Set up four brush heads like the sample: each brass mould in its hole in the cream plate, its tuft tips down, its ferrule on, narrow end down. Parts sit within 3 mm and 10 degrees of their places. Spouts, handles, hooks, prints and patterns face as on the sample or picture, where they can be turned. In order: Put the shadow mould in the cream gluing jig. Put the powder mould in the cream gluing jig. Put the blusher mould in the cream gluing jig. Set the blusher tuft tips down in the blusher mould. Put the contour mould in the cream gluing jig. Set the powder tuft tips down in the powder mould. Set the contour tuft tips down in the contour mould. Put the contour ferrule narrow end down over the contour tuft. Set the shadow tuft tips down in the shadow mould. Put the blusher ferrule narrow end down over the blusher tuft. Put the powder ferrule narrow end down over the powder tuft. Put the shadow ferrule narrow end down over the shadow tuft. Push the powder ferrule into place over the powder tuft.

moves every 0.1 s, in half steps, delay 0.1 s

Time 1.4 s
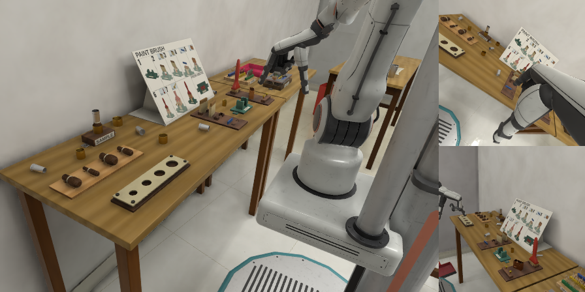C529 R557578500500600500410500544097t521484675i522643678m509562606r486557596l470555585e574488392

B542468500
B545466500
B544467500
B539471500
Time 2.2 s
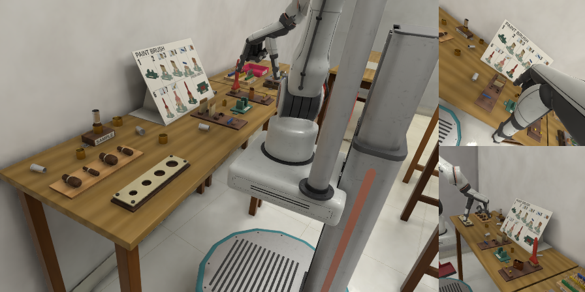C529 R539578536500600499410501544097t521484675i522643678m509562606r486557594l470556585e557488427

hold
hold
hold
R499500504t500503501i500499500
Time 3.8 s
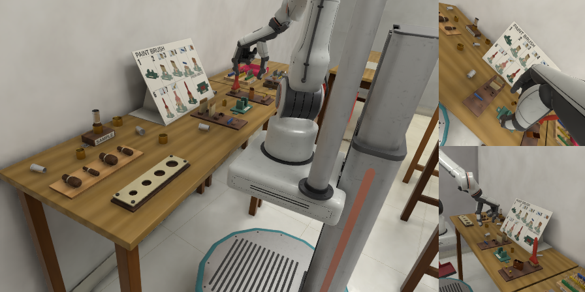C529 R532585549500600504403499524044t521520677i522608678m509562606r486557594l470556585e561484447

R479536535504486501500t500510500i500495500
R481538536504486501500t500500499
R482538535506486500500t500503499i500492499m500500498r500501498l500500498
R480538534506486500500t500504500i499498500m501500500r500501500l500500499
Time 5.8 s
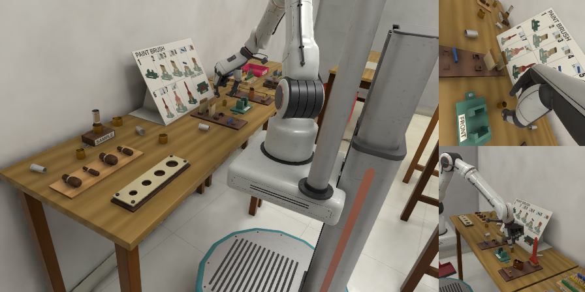C529 R512620583495599516405500469025t521534676i522598678m509562605r486557594l469556585e555499503

R501508499500498500500
R501504499
R500500497
hold
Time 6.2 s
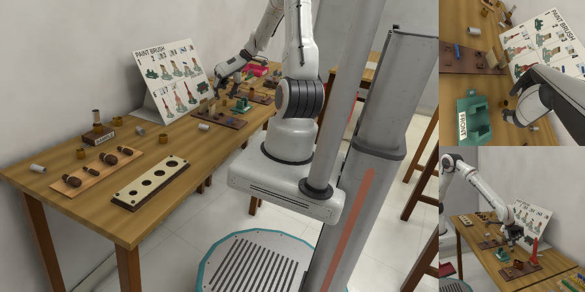C529 R512623583495599516405500468025t521534676i522598678m509562605r486557594l469556585e555500504

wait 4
R501496496
hold
hold
hold
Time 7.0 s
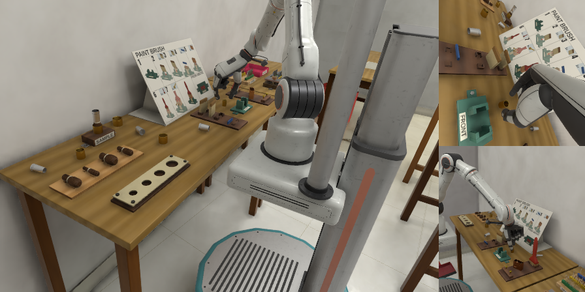C529 R512622583495599516405500468025t521534676i522598678m509562605r486557594l469556585e555500504

R501510499501502501500t500505500i500495500
R503520500t500511500i500489500
R503522500t500511500i500488500
R501514499t500510500i500493500
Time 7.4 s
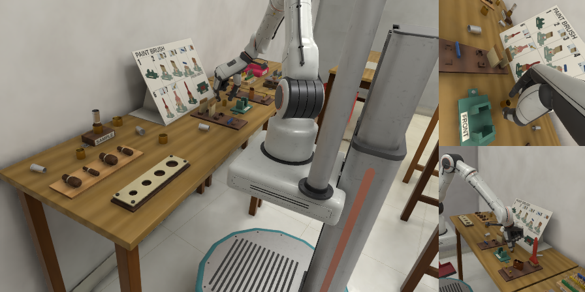C529 R513625583494598517405500469014t521541676i522591678m509562605r486557594l469556585e555500505

R501506499t500502500i501494500
R501502499t500503500
Rt500501499i500496499r500500499l501500499
R500500497t501505498i501494497m500500497r500500496l501500497
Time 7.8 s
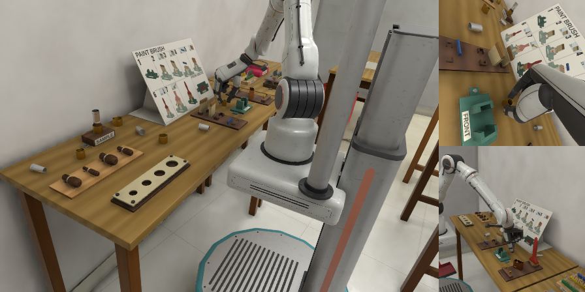C529 R513627583494598517405500469006t521546677i523585679m509562605r486557594l469556585e555501506

Rt501508498i501491497m500499495l501501496
R500496497t501509498m500500495r500500496l501501496
R500484497503500500500i501493498m500500495r500500496l501501496
R500470497503502500500t501509498i501492498m500500495r500500496
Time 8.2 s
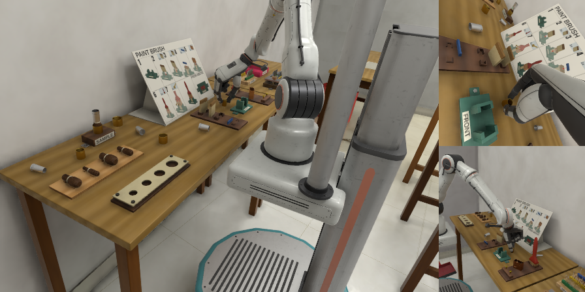C529 R513626583494598517405500469005t521546676i522584678m509562601r486557589l470557580e555501506

R497450494503504497500r500500496l500501497
R494436489501508493500m500500496r499501496l500501497
R491424481499514489500m500500496r499501496l500501497
R486418474496518486500m500500496r500501496l500501497
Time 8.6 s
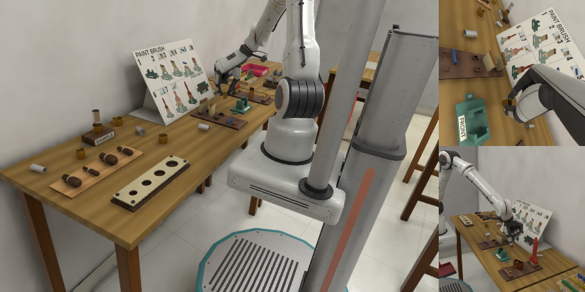C529 R512615582499598519404504474005t522547676i522584678m509562595r486558584l470558576e555496498

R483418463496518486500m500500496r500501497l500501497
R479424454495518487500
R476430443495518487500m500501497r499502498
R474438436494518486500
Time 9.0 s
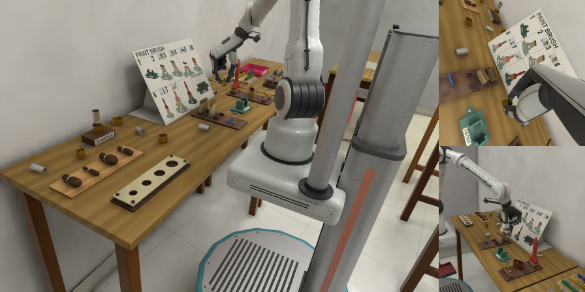C529 R509598573511598516402514487005t522547676i522584678m509562591r486559581l469559573e555489483

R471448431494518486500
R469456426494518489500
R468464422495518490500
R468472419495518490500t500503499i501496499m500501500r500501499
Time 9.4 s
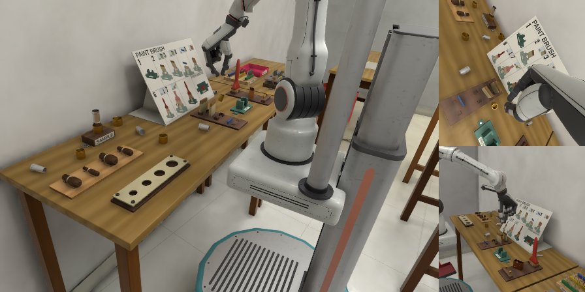C529 R504588557523597510403523500000t522554675i523577676m509563589r486560580l469559573e556485467

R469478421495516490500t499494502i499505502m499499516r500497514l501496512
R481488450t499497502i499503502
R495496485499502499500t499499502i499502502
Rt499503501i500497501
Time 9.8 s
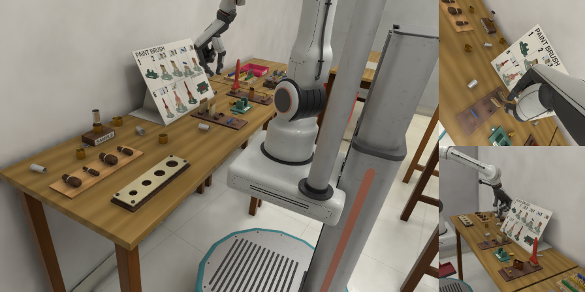C529 R499584544529595507405529509000t522551676i523580678m509561604r486557593l470555584e560484456

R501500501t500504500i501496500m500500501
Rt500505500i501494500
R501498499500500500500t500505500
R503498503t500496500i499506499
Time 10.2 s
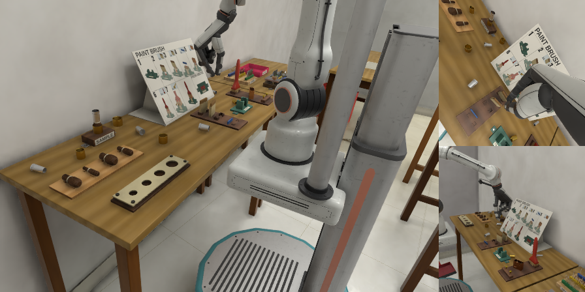C529 R499584544529595506405529509000t521556677i523576679m509562605r486557594l470555585e560484456

R505502513501502499500t500490500i498515501
R510506522507504495500t500484500i498516500
R513508525517500491500t500482500i499518500
R510510522525496487500
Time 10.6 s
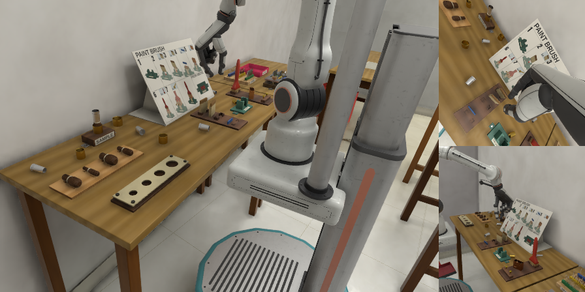C529 R501585548532594509405531511010t521544677i522589679m509562606r486557594l470555585e559484457

R507514522532494486500
R505516524535492486500
R505518524536490487500
R505522524536488490500
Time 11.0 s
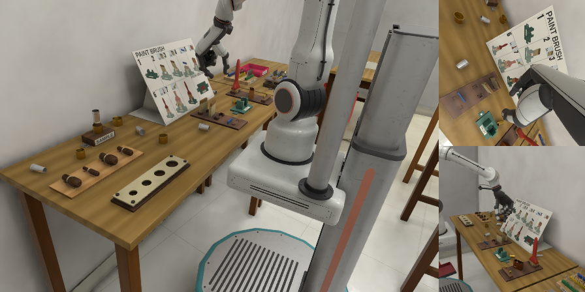C529 R503588554540586532409538515024t521535677i522598678m509562606r486557594l470555585e561484454

R507526525536486493500
R509528529534486496500
R509532532533484500500
R509534532530480503500
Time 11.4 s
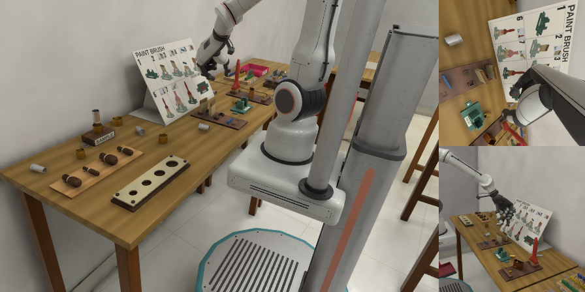C529 R505593562541573556409538516024t521534677i522598678m509562605r486557594l470555585e562484452

R509534532526480504500
R511532532519482506500
R510522525513488506500
R506514517507492507500
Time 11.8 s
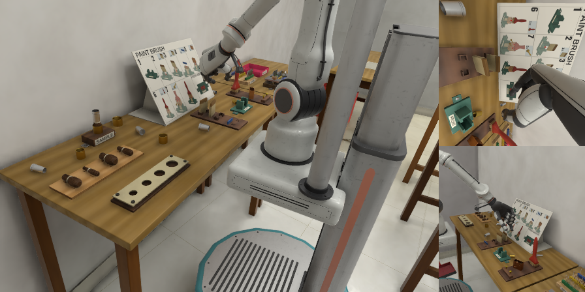C529 R506600570530564571406533510024t521534677i522598678m509562605r486557594l470555585e561484454

R503516506502492504500
R503516506500492503500
R506512511502492504500
R509512519500490508500
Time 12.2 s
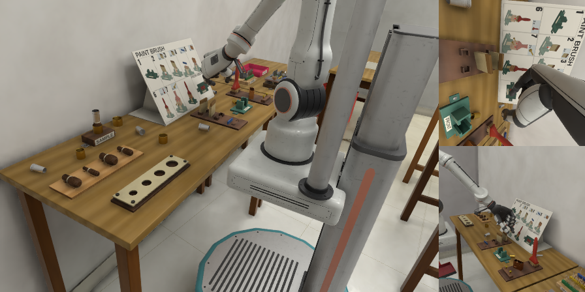C529 R506603573524563574405529506024t521534677i522598678m509562605r486557594l470555585e559484457

R514522529498486511500
R519532536495482514500
R522532539492480517500
R526530537488480516500
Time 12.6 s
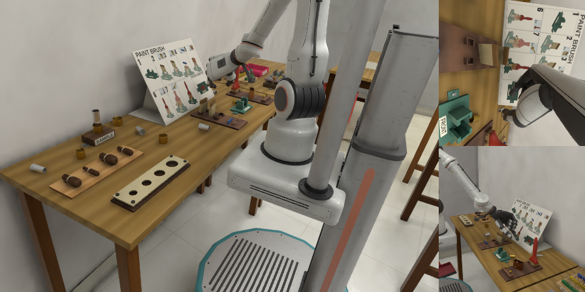C529 R508609580509566575402520494024t521534677i522598678m509562605r486557594l470555585e557485465

R530530535485478516500
R534528534482476514500
R540524531481474509500
R542520528481472507500
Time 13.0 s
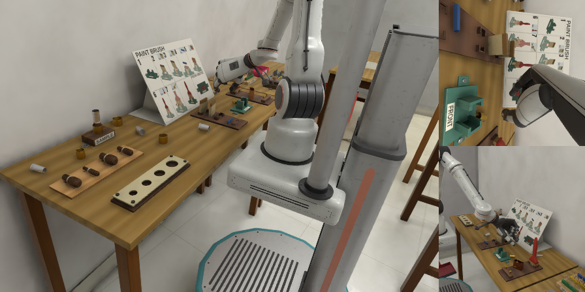C529 R514616587489575566404507475024t521534677i522598678m509562605r486557594l470555585e558489482

R542518525480472504500
R541516523482472499500
R536516519484472494500
R530516514487478494500
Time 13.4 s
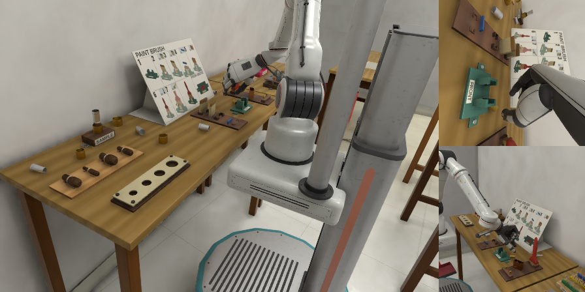C529 R522620591474583550411500454024t521534677i522598678m509562605r486557594l470555585e562496498

R522518509491490495500
R512514505496498496500
R503506500
hold
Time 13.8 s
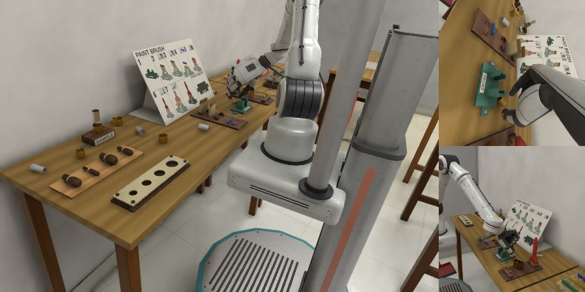C529 R527624592473587542415500447024t521534677i522598678m509562605r486557594l470555585e564502507

hold
hold
hold
R497498500
hold
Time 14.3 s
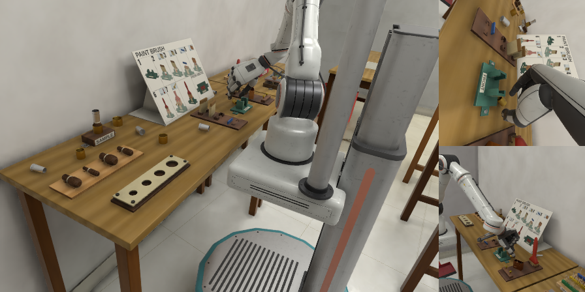C529 R527624593474586543415500447024t521534677i522598678m509562605r486557594l470555585e564501506

hold
R499498499
hold
hold
R500508497
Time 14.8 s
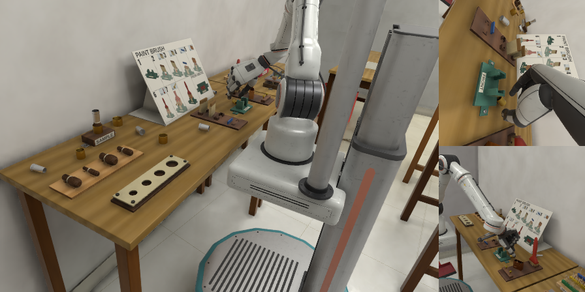C529 R526624593474586543415500447024t521534677i522598678m509562605r486557594l470555585e564502507

R500516497t500504500i499496500
R500522497t500509500i500491500
R500520500t500513500i500487500
R499516499t500511500i500493500
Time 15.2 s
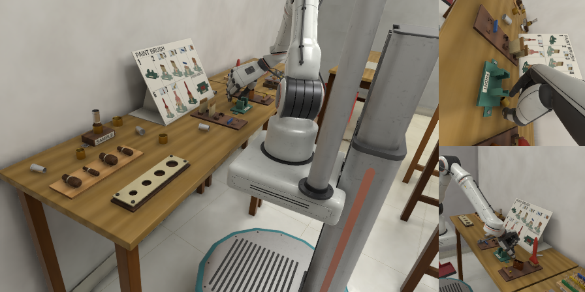C529 R526628593474587543415500447016t521540677i522593679m509562605r486557594l470555585e564503508

R499508499t500504500i500493500
R500504497i500497500
Rt501502499i501494498m500500499r500500499l500500499
Rt501507498i501492497m500500496r500500496l501501497
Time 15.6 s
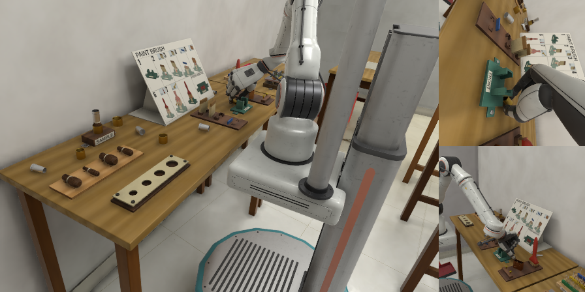C529 R526630593474586543415500447006t521546677i522586679m509562605r486557594l470555585e564504510

Rt501510497i501490497m500500495l501501496
Rt501509498i501492498m500500495r500500496l501501496
R500498497t501509497i501491497m500500495r500500496l501501496
R500488497500498500500m500500496r500501496
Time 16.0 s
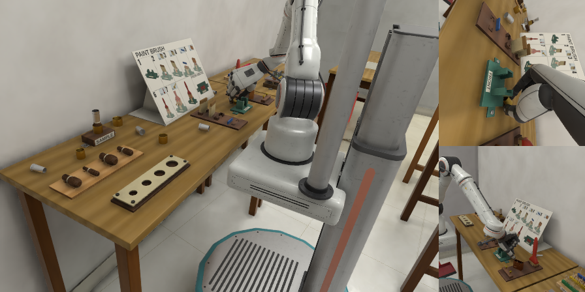C529 R526630593474586543415500447005t521547676i522584678m509562600r486557589l470556580e564504510

R497474497500494500500m500500496r500501496l501501497
R491456492500484500500m500500496r500501496l500501497
R481446483500476500500
R466442466500472500500t502510498i501493498m500500496r500501496l500501497
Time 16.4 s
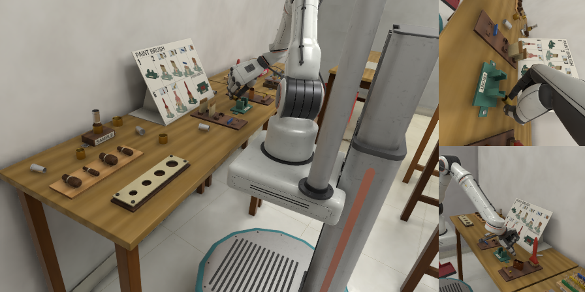C529 R524623591470586541420500440005t521547676i522583678m509562595r486558584l470558576e564503508

R451440453500470500500m500500496l500501497
R440448438500470500500
R437456424499468501500m500501497r499502498
R442466412497468500500
